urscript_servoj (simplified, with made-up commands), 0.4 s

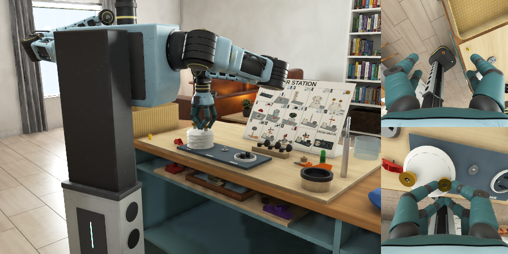R joints 68 38 -82 118 -107 93 -3, 378 -92 980, 0 -1 -100, -15 -99 1, 18, tips 19 -17 130, 19 17 131, -19 5 130, -19 -5 130. L joints 98 83 -73 119 -77 111 -5, 369 356 1187, 0 0 -100, 73 -68 0, 94, tips 19 55 131, 19 -55 131, -19 -55 131, -19 55 131. Torso joints 787. Base. Camera -804 -669 1292, 86 46 -23, 47 -88 -2
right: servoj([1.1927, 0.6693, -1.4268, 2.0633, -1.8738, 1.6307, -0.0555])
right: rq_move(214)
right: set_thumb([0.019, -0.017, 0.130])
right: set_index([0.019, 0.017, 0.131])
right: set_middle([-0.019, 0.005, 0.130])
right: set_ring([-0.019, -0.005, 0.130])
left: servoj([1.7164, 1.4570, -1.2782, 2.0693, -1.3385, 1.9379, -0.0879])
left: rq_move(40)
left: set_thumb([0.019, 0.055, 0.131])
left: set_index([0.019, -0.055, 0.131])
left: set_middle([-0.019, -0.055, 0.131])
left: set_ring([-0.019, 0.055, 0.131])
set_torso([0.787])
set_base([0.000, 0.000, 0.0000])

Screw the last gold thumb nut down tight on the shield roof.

right: servoj([1.1145, 0.5990, -1.3353, 1.9982, -1.9225, 1.6892, 0.9494])
right: rq_move(247)
right: set_thumb([0.019, 0.011, 0.114])
right: set_index([0.019, -0.025, 0.101])
right: set_middle([-0.019, -0.033, 0.097])
right: set_ring([-0.019, 0.033, 0.097])
left: servoj([1.7162, 1.4579, -1.2782, 2.0701, -1.3383, 1.9374, -0.0881])
left: rq_move(39)
left: set_thumb([0.019, 0.056, 0.131])
left: set_index([0.019, -0.055, 0.130])
set_base([0.000, 0.000, 0.0004])
